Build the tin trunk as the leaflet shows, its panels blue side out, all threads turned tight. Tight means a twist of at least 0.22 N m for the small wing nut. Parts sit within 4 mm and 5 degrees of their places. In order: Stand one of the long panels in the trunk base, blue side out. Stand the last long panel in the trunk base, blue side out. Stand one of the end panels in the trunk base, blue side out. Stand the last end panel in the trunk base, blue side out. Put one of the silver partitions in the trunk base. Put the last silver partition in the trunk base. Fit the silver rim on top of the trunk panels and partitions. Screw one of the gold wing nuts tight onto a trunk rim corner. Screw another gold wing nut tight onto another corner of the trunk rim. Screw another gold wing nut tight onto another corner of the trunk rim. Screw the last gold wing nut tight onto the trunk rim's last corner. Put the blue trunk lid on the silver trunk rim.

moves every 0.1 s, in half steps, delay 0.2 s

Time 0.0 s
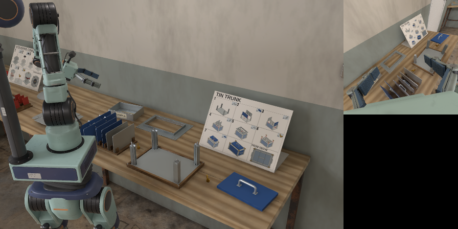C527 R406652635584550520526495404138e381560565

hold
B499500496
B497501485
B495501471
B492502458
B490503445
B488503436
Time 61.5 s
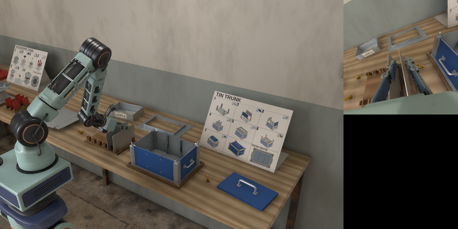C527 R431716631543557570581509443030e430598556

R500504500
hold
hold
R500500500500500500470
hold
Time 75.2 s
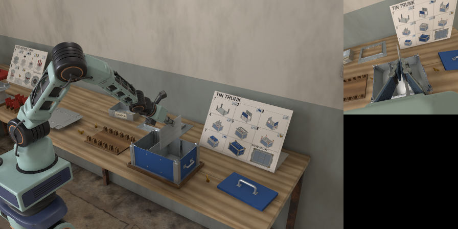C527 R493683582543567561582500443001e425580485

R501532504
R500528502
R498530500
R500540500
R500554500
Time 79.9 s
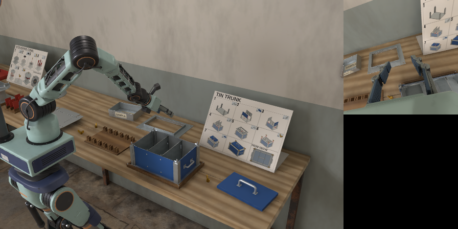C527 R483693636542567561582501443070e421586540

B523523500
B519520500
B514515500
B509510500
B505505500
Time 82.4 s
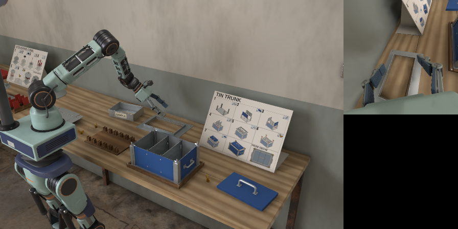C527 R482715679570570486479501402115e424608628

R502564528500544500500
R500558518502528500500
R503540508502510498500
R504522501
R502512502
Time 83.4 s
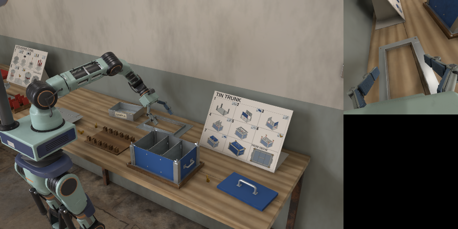C527 R482732687559571461445501417137e421633644

R501518504502500502500
R501536504
R500540502
R500532502502498500500
R500520502
R500510500
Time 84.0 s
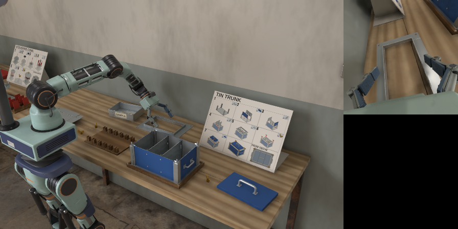C527 R482739687559572462445501417137e421639645

hold
hold
R500500500500500500472
hold
hold
hold
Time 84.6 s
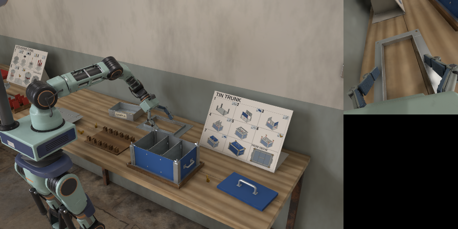C527 R482741687559572463445502416135e421639645

hold
hold
hold
hold
R500474500
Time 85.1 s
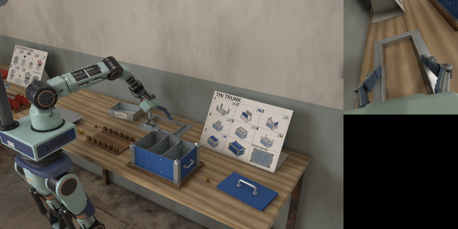C527 R482741687559572463445502416125e421639645

R500446500
R500416500e506444483
R500402498498502500500e503440479
R500394498
R501396496
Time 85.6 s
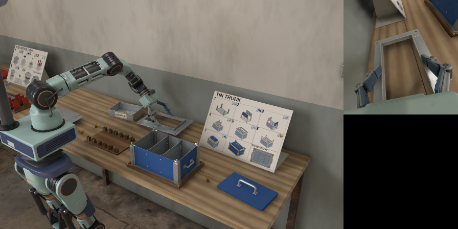C527 R482728687559572463445502416125e422628641

R504398485
R508406469
R516436437498502498500
R523464414
R527488401
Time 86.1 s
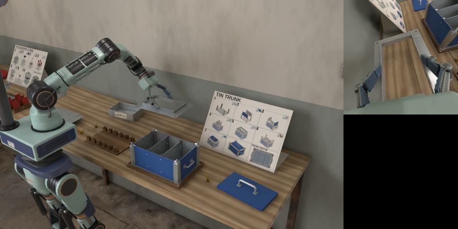C527 R483701682559571463445502416125e421609631

R527496399e517462431
R526500397
R527500399
R526498397500504502500
R525498400
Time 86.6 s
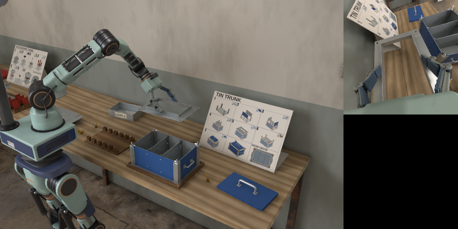C527 R490699655560571462445501417125e425597613

R525500400498502500500
R525500400
R525498404e498482444
R524498410500502500500
R518500427
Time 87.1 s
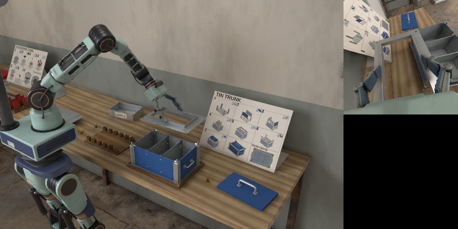C527 R498699627559571461444501417125e424590597

R511500446498502500500
R506498473498502500500
hold
hold
hold
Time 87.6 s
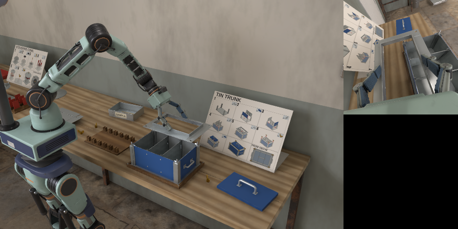C527 R502699612558571460443501418125e423588591

B499500500
B490500500
B476500500
B461499500
B451499500
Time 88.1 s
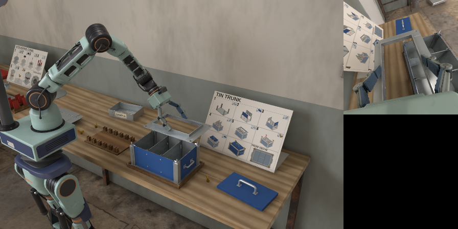C527 R500700610558571459442500418125e421588587

B450500500
B455500500
B467500501
B483500501
hold
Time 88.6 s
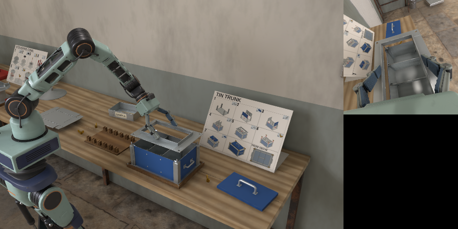C527 R486699589558571460443501418125e407588567

hold
hold
hold
hold
hold
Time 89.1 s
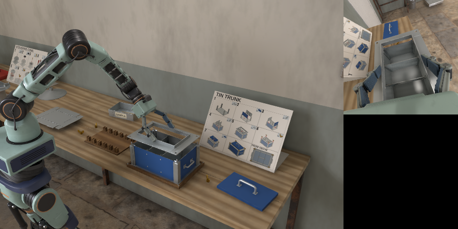C527 R485699588558571460443500418125e406588566

R502510502
R504520501502500500500
R505522503
R503516504502498500500
R500510502
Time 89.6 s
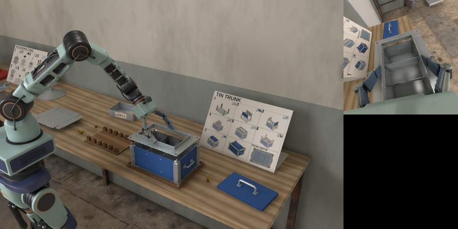C527 R485702588558571460442501418125e408590567

R500504500
hold
hold
hold
hold
